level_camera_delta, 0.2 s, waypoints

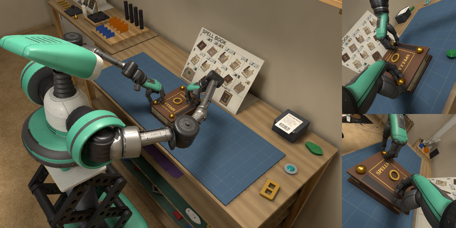R 105 993 1105, 0 100 0, -69 0 72, 12, tips 15 33 124, 23 61 125, 6 61 125, -10 40 66, -21 39 59. L -78 994 1115, 0 100 1, -98 0 -20, 17, tips 17 -32 124, 23 -64 125, 5 -63 124, -10 -42 56, -22 -42 51. Base. Camera 1081, 0 70 72, 100 0 0

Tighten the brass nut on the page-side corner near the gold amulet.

R500509499500500501503t501498501i500500500m500499500r500501500l500500499 L501500501499512500485t500470487i498515495m500514493r500500500l501500500 B500500500
